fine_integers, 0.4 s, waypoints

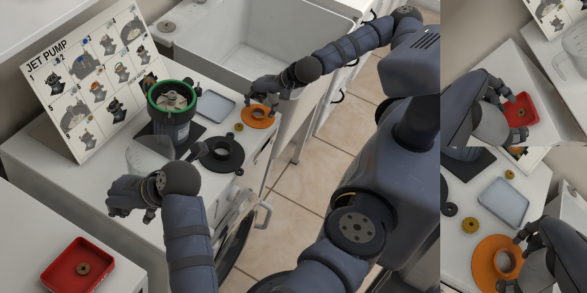R 444 -276 34, 0 0 -100, 100 0 0, 40, tips 15 9 124, 15 84 125, 6 44 74, -10 40 66, -21 39 59. L 462 321 216, 0 0 -100, -100 0 0, 25, tips 14 -19 125, 15 -74 125, 7 -43 74, -10 -40 66, -22 -39 60. Base. Camera 118 760 1059, 26 -61 -75, -87 -49 11
44430,-27637,3367,-22150,-22245,9,3992,1497,915,12443,1488,8435,12515,628,4378,7396,-958,3972,6628,-2130,3901,5934,46163,32142,21625,22210,-22205,55,2527,1448,-1859,12464,1486,-7430,12534,653,-4341,7369,-1010,-4042,6638,-2155,-3933,5979,0,0,0

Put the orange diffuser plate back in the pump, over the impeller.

44468,-27631,1969,-22161,-22254,-19,3988,1513,921,12445,1491,8453,12515,621,4427,7378,-963,3971,6576,-2080,3883,5901,46173,32134,21635,22210,-22204,53,2583,1456,-1859,12465,1483,-7430,12535,652,-4347,7386,-1014,-4057,6644,-2131,-3932,5980,6,0,0
